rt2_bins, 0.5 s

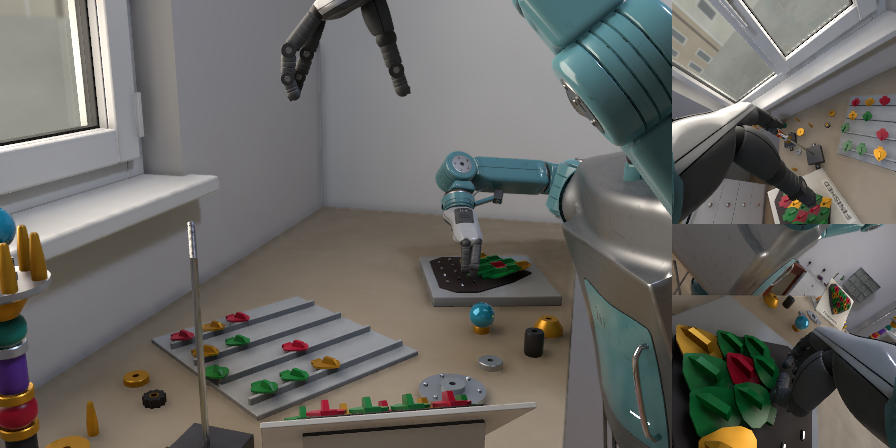R 294 -374 22, -2 11 -99, 14 98 10, 4, tips 18 34 101, 18 63 108, 6 43 74. L 559 88 416, 0 0 -100, -100 0 0, 96, tips 15 12 123, 21 -106 124, 4 -106 125. Base. Camera 617 846 464, -5 -96 -26, -100 6 -1

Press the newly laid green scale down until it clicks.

0 128 128 144 128 128 128 219 128 123 132 128 129 128 128 128 128 128 128 128 128 128 128 0 128 128 128 128 128 128 128 128 128 128 128 128
